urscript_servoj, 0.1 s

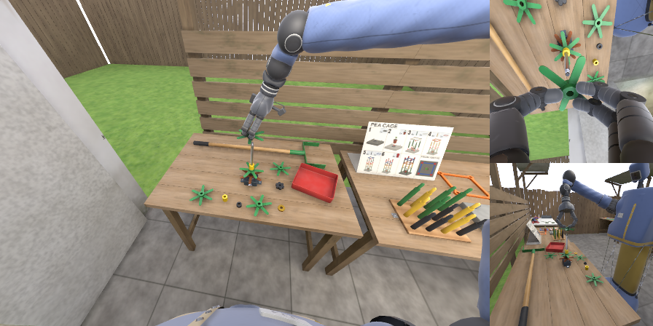R joints 120 33 -109 111 -59 23 16, 719 -12 312, 3 32 -95, -93 36 9, 18, tips 0 -25 159, 15 16 161, -15 13 161. Torso joints 628. Base. Head 1 43. Camera 139 -4 689, 73 2 -69, 2 -100 0
servoj([2.0863, 0.5675, -1.8938, 1.9371, -1.0332, 0.4049, 0.2853])
rq_move(226)
set_thumb([0.000, -0.025, 0.159])
set_index([0.015, 0.016, 0.161])
set_middle([-0.015, 0.013, 0.161])
set_torso([0.628])
set_base([0.000, 0.000, 0.0000])
set_head([0.0218, 0.7503])

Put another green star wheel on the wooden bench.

servoj([2.0826, 0.5102, -1.8804, 1.9259, -1.0188, 0.3817, 0.3864])
rq_move(250)
set_thumb([0.000, -0.010, 0.151])
set_index([0.015, 0.002, 0.153])
set_middle([-0.015, 0.002, 0.154])
set_base([0.000, 0.000, -0.0005])
set_head([0.0198, 0.7511])
